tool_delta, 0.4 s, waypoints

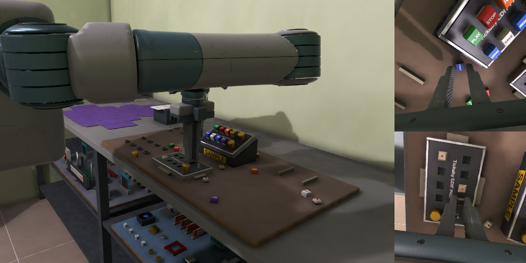R -8 343 910, 0 100 0, 79 0 61, 15. L 15 341 1111, 0 100 0, -10 0 -100, 25. Base. Camera 397, 1 28 96, 100 -3 0

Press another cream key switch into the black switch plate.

R500500514500500500493 L500500515500500500500 B500500500
